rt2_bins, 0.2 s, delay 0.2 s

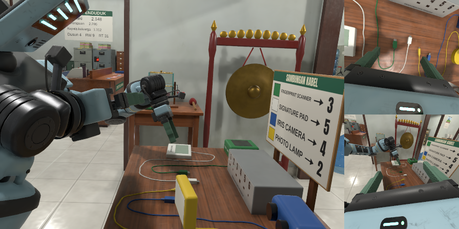R 475 -116 331, 19 98 -7, 93 -16 33, 110. L 543 322 144, 44 -14 -89, 5 -98 17, 110. Camera 661 -599 428, -13 97 -21, 99 15 4

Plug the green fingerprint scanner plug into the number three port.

0 128 128 128 128 128 128 0 128 127 121 138 133 136 0
